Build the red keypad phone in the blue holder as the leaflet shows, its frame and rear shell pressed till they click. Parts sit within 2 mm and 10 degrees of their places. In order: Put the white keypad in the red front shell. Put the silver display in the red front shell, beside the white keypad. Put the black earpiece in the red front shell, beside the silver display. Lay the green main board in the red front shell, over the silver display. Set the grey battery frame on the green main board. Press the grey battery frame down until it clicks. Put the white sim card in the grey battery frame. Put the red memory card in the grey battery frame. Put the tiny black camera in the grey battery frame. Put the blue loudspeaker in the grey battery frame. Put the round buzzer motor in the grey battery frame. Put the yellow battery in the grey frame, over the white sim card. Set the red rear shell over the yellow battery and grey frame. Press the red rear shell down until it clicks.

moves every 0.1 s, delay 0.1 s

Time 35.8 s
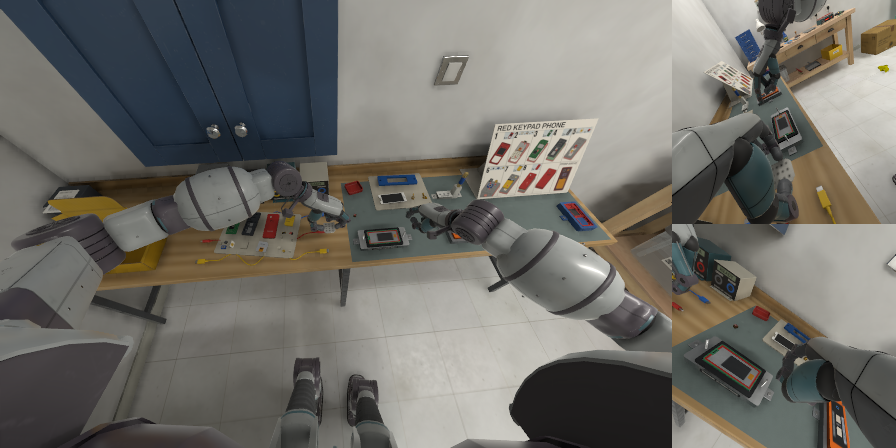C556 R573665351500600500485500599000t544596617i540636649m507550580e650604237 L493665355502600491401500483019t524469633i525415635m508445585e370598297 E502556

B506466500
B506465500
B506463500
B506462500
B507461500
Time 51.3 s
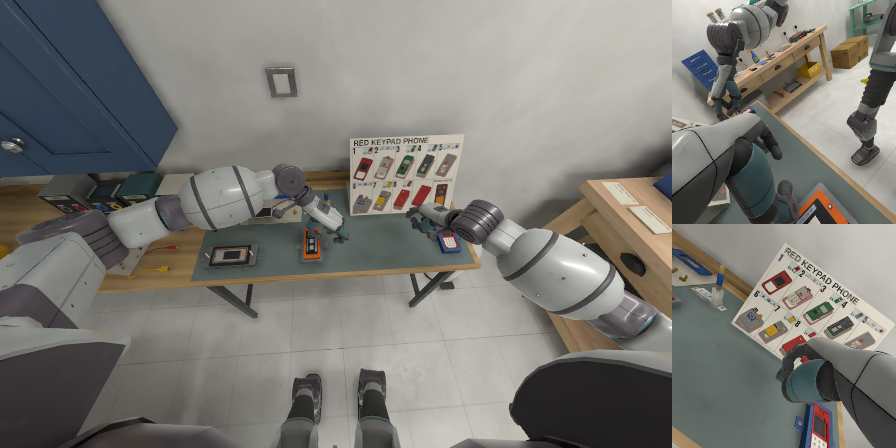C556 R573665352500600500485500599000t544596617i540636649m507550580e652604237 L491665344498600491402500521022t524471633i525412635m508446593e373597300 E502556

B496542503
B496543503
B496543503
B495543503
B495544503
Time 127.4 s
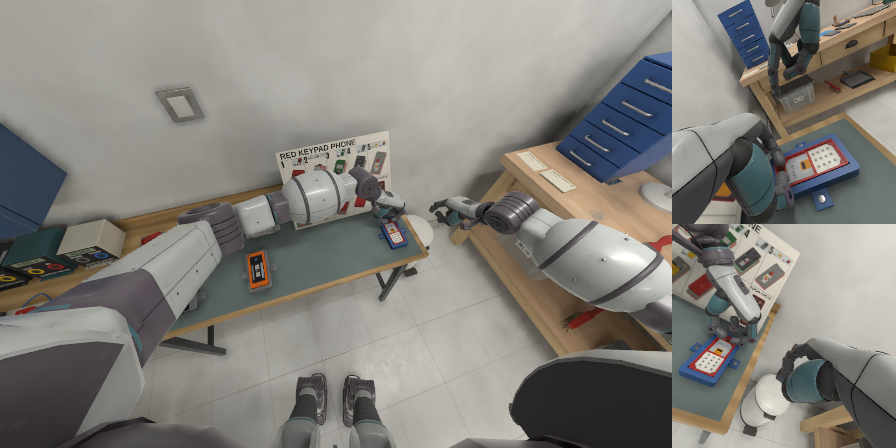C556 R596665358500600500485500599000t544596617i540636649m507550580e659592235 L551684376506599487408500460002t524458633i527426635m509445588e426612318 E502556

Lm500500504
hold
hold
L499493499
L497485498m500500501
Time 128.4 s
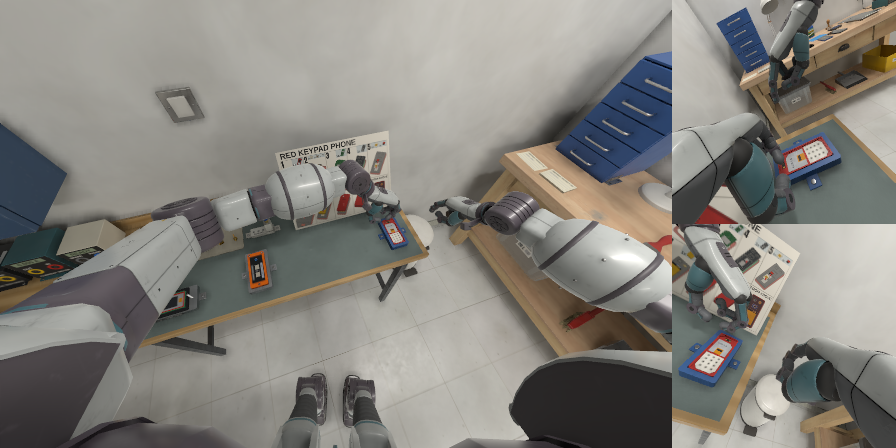C556 R596665358500600500485500599000t544596617i540636649m507550580e659592235 L540674370503599489407499464010t524463633i526420636m509446593e415607318 E502556

L450491474502515507500t501511500i499490499
L451491474502518508500t499511504i498490504
L451492473503519508500t498511509i498492508
L451491474503518508500t496510514i497490514
L451492473503517508500t498509514i498493514e466478493
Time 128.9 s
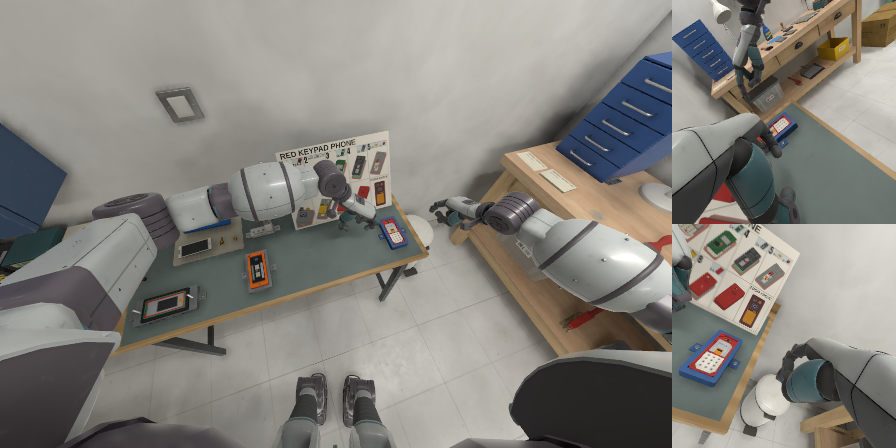C556 R596665358500600500485500599000t544596617i540636649m507550580e659592235 L514670357489599497401489491035t523480641i523404642m509446593e394600314 E502556

L453492475502515507500t500509510i499495509
L458493478501511506500i500495504
L465495482500507504500t502503501
L472495486500504503500t500501500
L479496490i500499500
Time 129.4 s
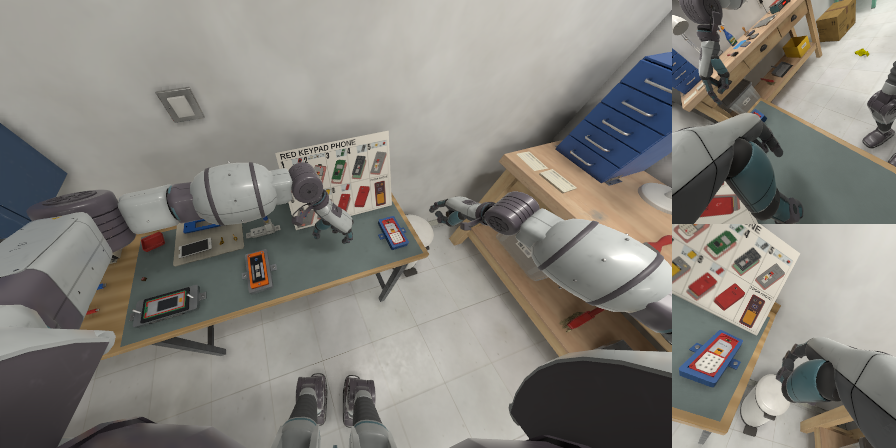C556 R596665358500600500485500599000t544596617i540636649m507550580e659592235 L493666346480598504403480509051t523491654i521394654m509446593e378591308 E502556

L486498493499501501500
L493500497t499500500
L498500499
hold
hold
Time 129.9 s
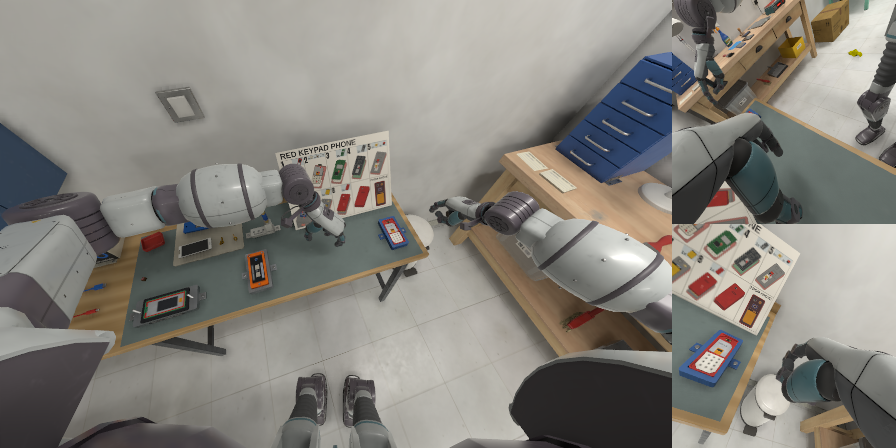C556 R596665358500600500485500599000t544596617i540636649m507550580e659592235 L488665343479598504403478511051t521491653i521393654m509446593e373589305 E502556

hold
hold
B499502501
B499505501
B498508502
B497510503
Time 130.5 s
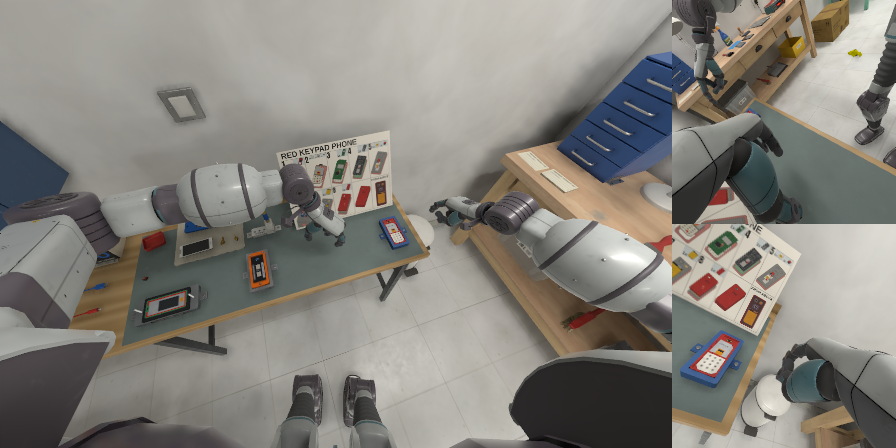C556 R596665358500600500485500599000t544596617i540636649m507550580e659592235 L488665343478598503403478511051t521491653i521393654m509446593e372589305 E502556

B496512504
B496514504
B495517505
B494519506
B493521507
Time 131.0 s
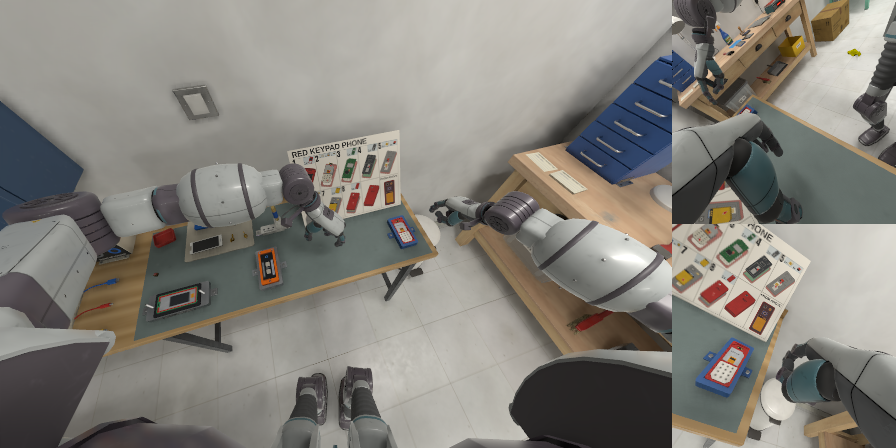C556 R596665358500600500485500599000t544596617i540636649m507550580e660592235 L488665343478598503403478511051t521491653i521393654m509446593e373589305 E502556

B493523507
B493526508
B492528508
B491529509
B490531510
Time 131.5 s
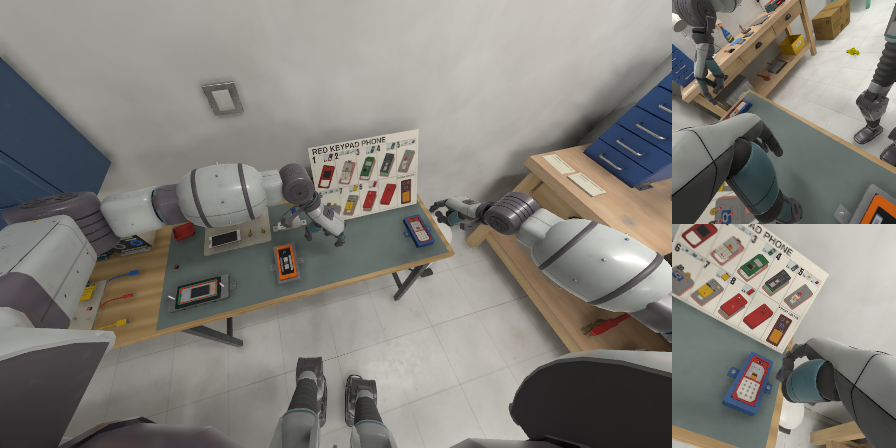C556 R596665358500600500485500599000t544596617i540636649m507550580e660592235 L488665343479598503403478511051t521491653i521393654m509446593e374589305 E502556

B490533510
B489535510
B489536511
B489537512
B489538512
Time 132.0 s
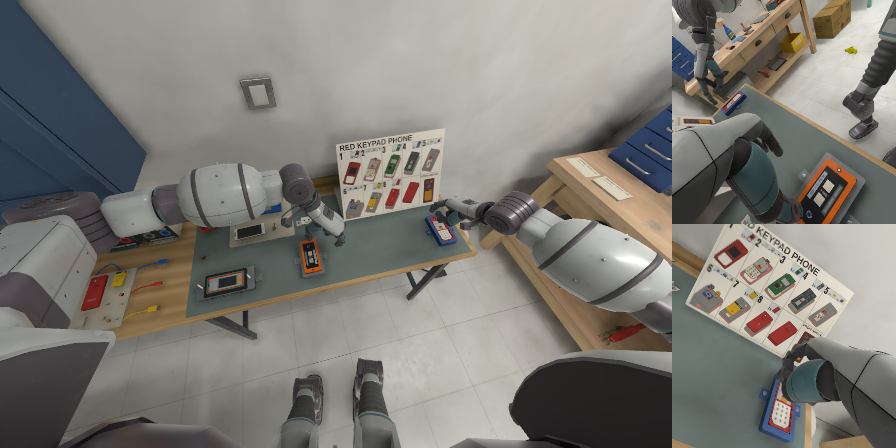C556 R596665358500600500485500599000t544596617i540636649m507550580e661592235 L488665343479598503403478511051t521491653i521393654m509446593e375589306 E502556

B488539512
B487540512
B487541513
B487542513
B487543513
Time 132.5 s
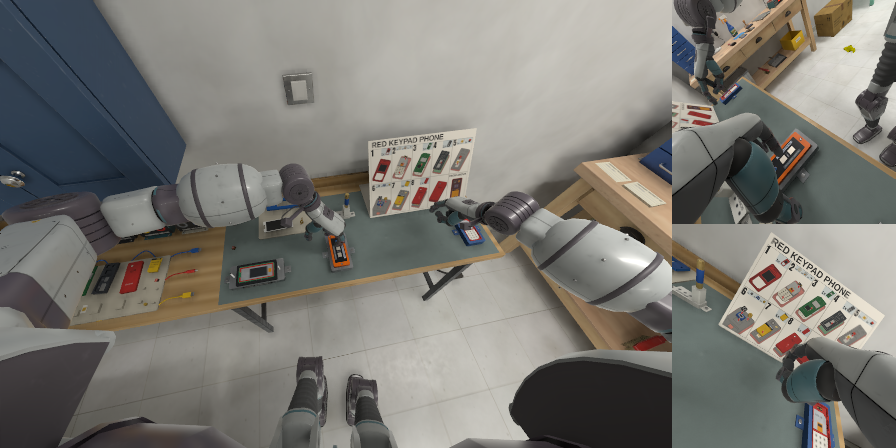C556 R596665358500600500485500599000t544596617i540636649m507550580e661592235 L488665343479598503403478511051t521491653i521393654m509446593e375589306 E502556

B487543513
B487543513
B487543513
B487544513
B486543513
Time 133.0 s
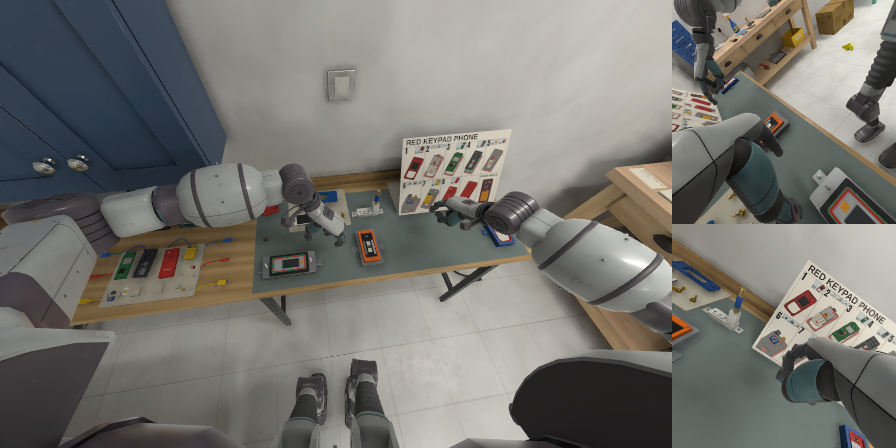C556 R596665358500600500485500599000t544596617i540636649m507550580e661592235 L488665343479598503403478511051t521491653i521393654m509446593e375589306 E502556

B486543513
B487542513
B488542513
B488541513
B488540512
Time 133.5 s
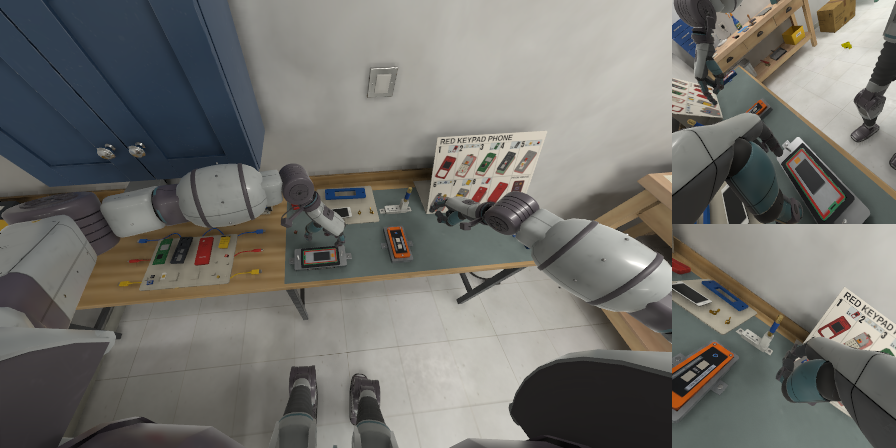C556 R596665358500600500485500599000t544596617i540636649m507550580e661592235 L488665343479598503403478511051t521491653i521393654m509446593e375589306 E502556

B488538512
B488537512
B488536511
B489535510
B490534510
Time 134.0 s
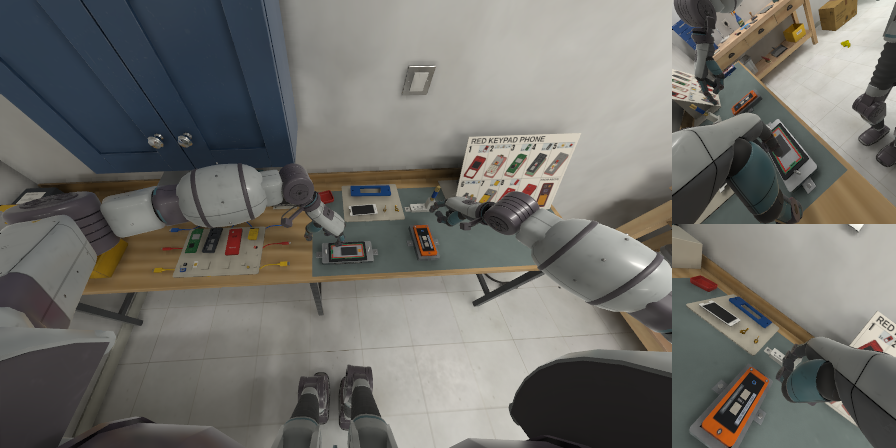C556 R596665358500600500485500599000t544596617i540636649m507550580e661592235 L488665343479598503403478511051t521491653i521393654m509446593e375589306 E502556

B491532510
B491530510
B491528509
B492526508
B493524507
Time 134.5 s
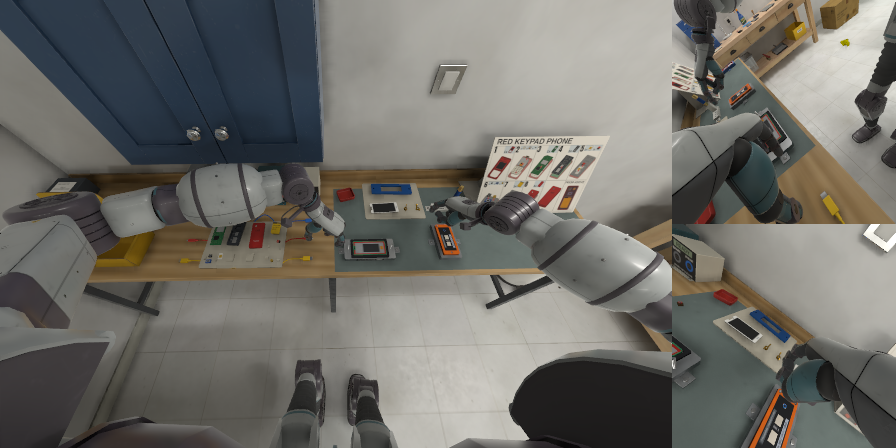C556 R597665358500600500485500599000t544596617i540636649m507550580e661592235 L488665343479598503403479511051t521491653i521393654m509446593e374589305 E502556

B494522507
B494520506
B495518505
B495516504
B496513504
